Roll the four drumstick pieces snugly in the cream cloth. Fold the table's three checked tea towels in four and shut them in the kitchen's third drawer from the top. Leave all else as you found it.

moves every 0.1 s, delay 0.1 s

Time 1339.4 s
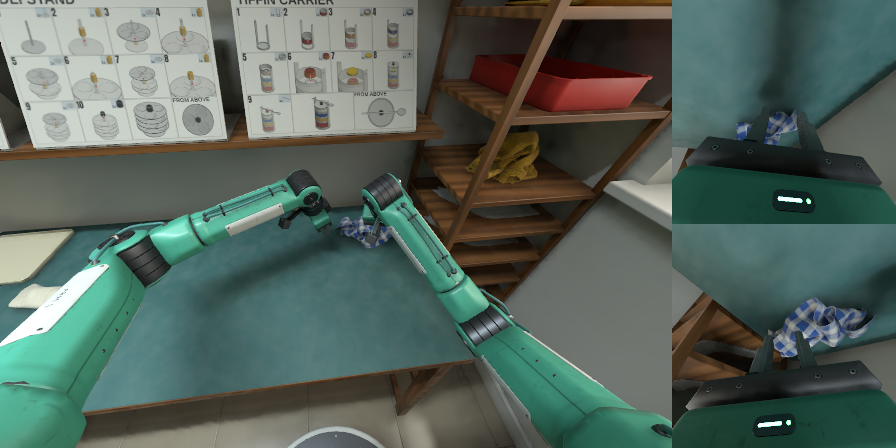C543 R538632381523591535406512531031e578630303 L489637391518593532453480586040e402592323 E500542

R514504516503517503500 L507504513498499499500
R514504515503518503500 L507503513498499498500
R514504515503518503500 L507502513497499498500
R514504515503517503500 L506503513497499498500
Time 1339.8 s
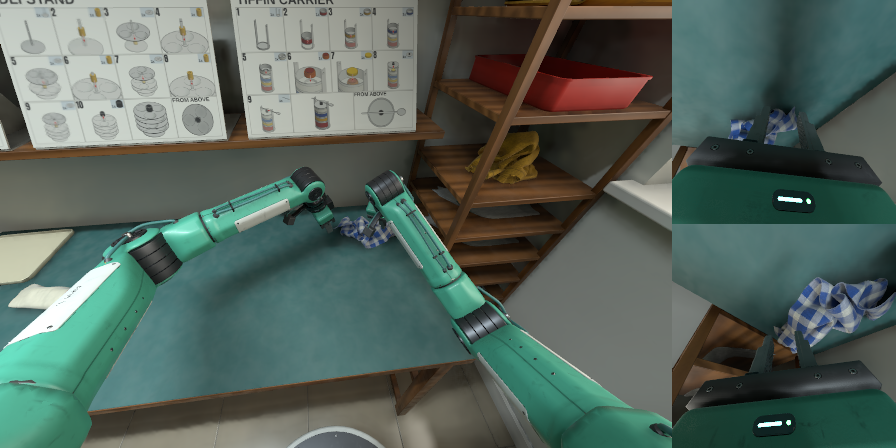C543 R544634388528590532417507555031e575629304 L492639397519594528451484586040e408592325 E500542

R514504515504517503500 L506503513498499499500
R513504515504517503500 L507503513498499499500
R513504515503518503500 L507502513498498499500e520496506
R514504515503518502500 L506503513498498498500e519497505
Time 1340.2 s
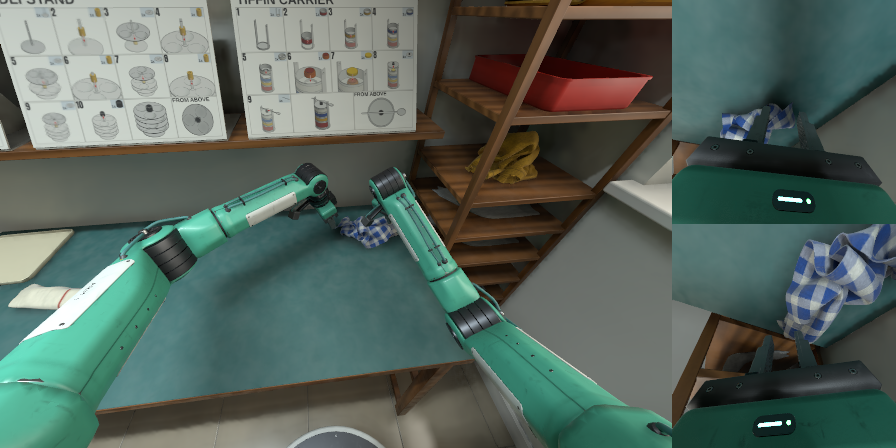C543 R550637395532590528433501574031e571627306 L495641403521595525450489586040e415592327 E500542

R514504515503517502500 L506503513498499498500e520497505
R512503514504516503500 L506503512498499498500
R508501509503510502500 L504500507
hold
